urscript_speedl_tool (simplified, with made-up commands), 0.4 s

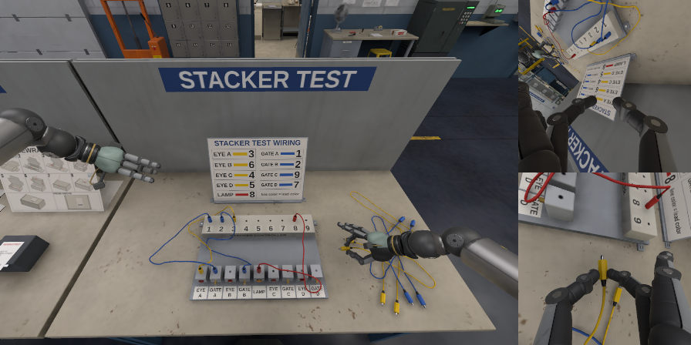R 330 715 323, -57 77 30, -8 -42 91, 9, tips 0 -16 145, 23 83 143, 0 10 146, -23 81 144. L -364 475 479, 72 65 22, -62 49 61, 23, tips 0 21 145, 23 -102 129, 0 -19 147, -23 -99 133. Base. Head 0 45. Camera 790, 0 71 70, 100 0 0

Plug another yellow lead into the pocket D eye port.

right: speedl(in_tool([0.067, -0.001, -0.003, -0.12, -0.06, -0.70]), a=5)
right: rq_move(255)
right: set_thumb([0.000, 0.000, 0.000])
right: set_index([0.000, 0.000, 0.000])
right: set_middle([0.000, 0.000, 0.000])
right: set_ring([0.000, 0.000, 0.000])
left: speedl(in_tool([0.000, 0.000, 0.000, 0.00, 0.00, 0.00]), a=5)
left: rq_move(209)
left: set_thumb([0.000, 0.000, 0.000])
left: set_index([0.000, 0.000, 0.000])
left: set_middle([0.000, 0.000, 0.000])
left: set_ring([0.000, 0.000, 0.000])
set_base([0.000, 0.000, 0.000])
set_head([0.00, 0.00])
